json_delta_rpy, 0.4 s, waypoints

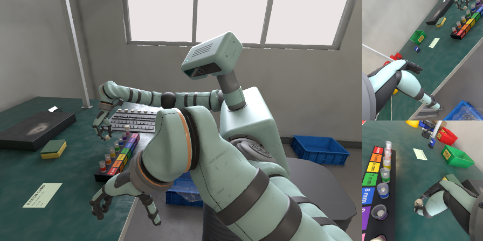R 682 -19 47, -32 3 -95, 57 80 -17, 7, tips 13 26 104, 13 54 105, 5 37 53. L 355 434 194, 0 0 -100, -100 0 0, 81, tips 13 10 103, 18 -89 104, 3 -90 105. Base. Camera 224 648 494, 17 -88 -44, -98 -19 1

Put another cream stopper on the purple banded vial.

{"right": {"position": {"x": 33.1, "y": -15.5, "z": 3.2}, "rotation": {"roll": -17.6, "pitch": -17.1, "yaw": -11.3}, "grip": 0.00, "thumb": {"thumb_x": 1.2, "thumb_y": 12.5, "thumb_z": -3.8}, "index": {"index_x": 2.4, "index_y": -11.7, "index_z": -4.3}, "middle": {"middle_x": 0.0, "middle_y": 0.0, "middle_z": -0.1}}, "left": {"position": {"x": 0.2, "y": 0.2, "z": -0.1}}, "base": {"forward": 0.0, "left": -0.1, "turn_left": 0.0}}
